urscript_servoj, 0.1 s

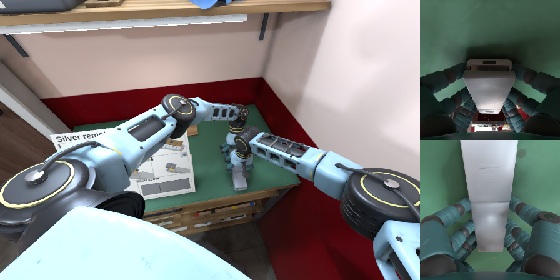R joints 81 -11 -113 58 89 -62 -53, 471 115 30, 9 6 -99, -57 82 0, 42, tips 19 -29 130, 19 29 131, -19 29 131, -19 -29 131. L joints 77 15 -116 40 -55 76 -38, 522 150 7, -33 -22 -92, 57 -82 -1, 43, tips 19 29 113, 19 -30 115, -19 -30 115, -19 29 115. Torso joints 731. Base. Head 31 50. Camera 120 41 626, 54 33 -77, 52 -85 0
servoj([1.4057, -0.1995, -1.9697, 1.0117, 1.5485, -1.0830, -0.9172]) # right
rq_move(160) # right
set_thumb([0.019, -0.029, 0.130]) # right
set_index([0.019, 0.029, 0.131]) # right
set_middle([-0.019, 0.029, 0.131]) # right
set_ring([-0.019, -0.029, 0.131]) # right
servoj([1.3506, 0.2614, -2.0272, 0.6964, -0.9536, 1.3195, -0.6715]) # left
rq_move(158) # left
set_thumb([0.019, 0.029, 0.113]) # left
set_index([0.019, -0.030, 0.115]) # left
set_middle([-0.019, -0.030, 0.115]) # left
set_ring([-0.019, 0.029, 0.115]) # left
set_torso([0.731])
set_base([0.000, 0.000, 0.0000])
set_head([0.5475, 0.8805])

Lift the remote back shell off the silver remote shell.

servoj([1.4155, -0.1867, -1.9742, 1.0446, 1.5331, -1.0686, -0.8915]) # right
rq_move(194) # right
set_thumb([0.019, -0.001, 0.120]) # right
set_index([0.019, -0.015, 0.107]) # right
set_middle([-0.019, -0.015, 0.107]) # right
set_ring([-0.019, 0.015, 0.108]) # right
servoj([1.3458, 0.2614, -2.0241, 0.6891, -0.9499, 1.3223, -0.6781]) # left
rq_move(191) # left
set_thumb([0.019, 0.014, 0.106]) # left
set_index([0.019, -0.006, 0.102]) # left
set_middle([-0.019, -0.006, 0.103]) # left
set_ring([-0.019, 0.007, 0.104]) # left
set_base([0.000, 0.000, -0.0004])
